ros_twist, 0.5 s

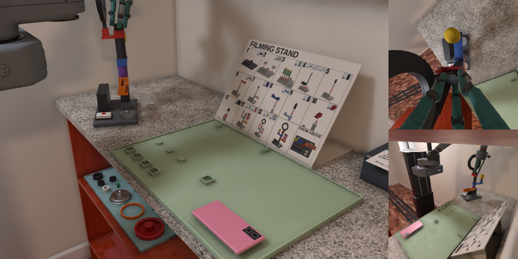R 487 325 1205, -21 5 -98, 96 19 -19, 31. Camera -2 -810 1386, 52 74 -43, 82 -57 -1

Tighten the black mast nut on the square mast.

twist: {linear: {x: 0.001, y: -0.002, z: -0.006}, angular: {x: 0.00, y: -0.02, z: -0.95}}
gripper: {position: 0.026}
